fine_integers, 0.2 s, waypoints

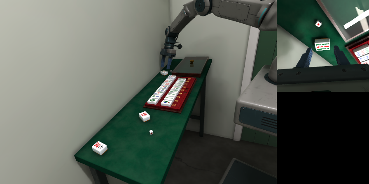R 722 -175 55, 9 30 -95, -96 28 0, 56. Camera 52 693 421, 68 -59 -44, -70 -70 -14
72196,-17529,5541,-17201,23055,2759,5598

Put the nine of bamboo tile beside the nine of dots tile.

72300,-17348,5028,-17208,23046,2744,5598
